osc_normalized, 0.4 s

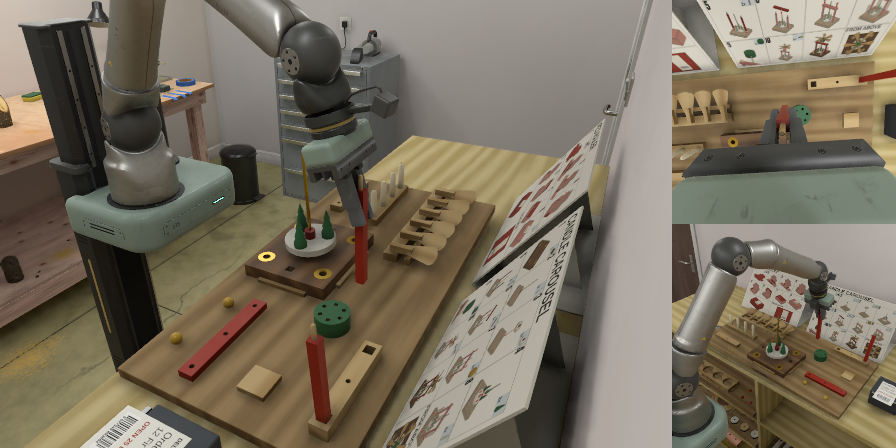R 632 -124 1054, 31 3 -95, -1 -100 -3, 13. Base. Camera 903 -687 1381, -42 77 -48, 88 48 -1

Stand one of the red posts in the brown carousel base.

[-0.324, 0.498, 0.041, -0.002, -0.008, -0.002, 1.00, 0.000, 0.000, 0.000]
